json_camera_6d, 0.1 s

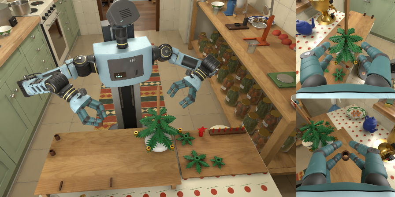R -196 84 827, 75 66 11, -44 61 -66, 15, tips 19 -16 131, 19 16 131, -19 17 131, -19 -17 131. L 135 0 942, -69 73 5, -54 -56 63, 71, tips 19 44 132, 19 -44 131, -19 -44 131, -19 44 131. Base. Camera 948, -2 -74 -67
{"right": {"position": [-0.196, 0.084, 0.827], "rotation": [0.497, -0.442, -0.746, -0.444, 0.609, -0.657], "gripper": 0.015, "thumb": [0.019, -0.016, 0.131], "index": [0.019, 0.016, 0.131], "middle": [-0.019, 0.017, 0.131], "ring": [-0.019, -0.017, 0.131]}, "left": {"position": [0.135, 0.000, 0.942], "rotation": [-0.482, -0.407, -0.776, -0.545, -0.555, 0.629], "gripper": 0.071, "thumb": [0.019, 0.044, 0.132], "index": [0.019, -0.044, 0.131], "middle": [-0.019, -0.044, 0.131], "ring": [-0.019, 0.044, 0.131]}, "base": [0.000, 0.000, 0.000]}

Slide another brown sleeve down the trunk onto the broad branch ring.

{"right": {"position": [-0.134, 0.031, 0.814], "rotation": [0.491, -0.445, -0.749, -0.443, 0.612, -0.655], "gripper": 0.015, "thumb": [0.019, -0.016, 0.131], "index": [0.019, 0.016, 0.131], "middle": [-0.019, 0.011, 0.129], "ring": [-0.019, -0.011, 0.129]}, "left": {"position": [0.177, -0.016, 0.951], "rotation": [-0.488, -0.400, -0.776, -0.545, -0.555, 0.629], "gripper": 0.072, "thumb": [0.019, 0.044, 0.132], "index": [0.019, -0.044, 0.131], "middle": [-0.019, -0.044, 0.131], "ring": [-0.019, 0.044, 0.131]}, "base": [0.000, 0.000, 0.000]}
